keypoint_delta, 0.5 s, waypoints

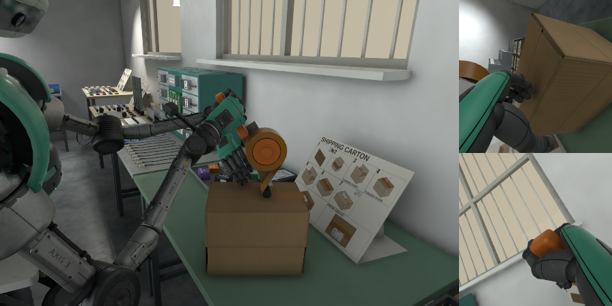R -3 132 850, 4 -4 100, 79 -61 -6, 0, tips 38 68 101, 20 37 78, 6 34 77, -8 27 75, -19 29 76. L 40 370 892, 58 81 -6, 2 6 100, 74, tips 15 -3 124, 18 -94 124, 4 -90 125, -13 -91 122, -28 -92 108. Base. Camera 574, 0 31 95, 100 -1 0

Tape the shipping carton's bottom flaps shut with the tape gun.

R433521502497499500495496500t498519482i500497493m500499493r499501495l503498493 L504510499497500501499504509t500500500i504508502m500500500r500500500l500500500 B500500500
